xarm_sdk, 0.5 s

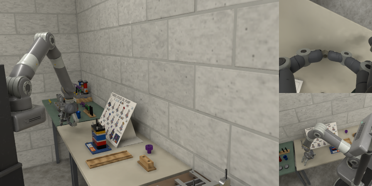R 568 159 52, 0 1 -100, 25 97 1, 8, tips 0 -17 157, 30 99 175, 0 14 159, -30 105 172. Base. Camera -706 -1123 645, 86 47 -21, 48 -88 -3
arm.set_servo_cartesian([567.8, 159.2, 52.0, 179.6, 0.1, 165.6])
arm.set_gripper_position(44)
arm.move_thumb(0.0, -17.4, 157.0)
arm.move_index(30.3, 98.8, 174.6)
arm.move_middle(0.0, 13.8, 159.4)
arm.move_ring(-30.3, 104.6, 171.7)
base.move(0.0, 0.0, 0.0)

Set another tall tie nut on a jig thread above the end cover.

arm.set_servo_cartesian([530.6, 64.2, 120.2, 179.1, -0.6, 153.9])
arm.set_gripper_position(0)
arm.move_thumb(0.0, -12.8, 155.0)
arm.move_index(30.3, 94.3, 176.7)
arm.move_middle(0.0, 5.2, 155.2)
arm.move_ring(-30.3, 95.6, 175.8)
base.move(-0.1, 0.0, 0.0)
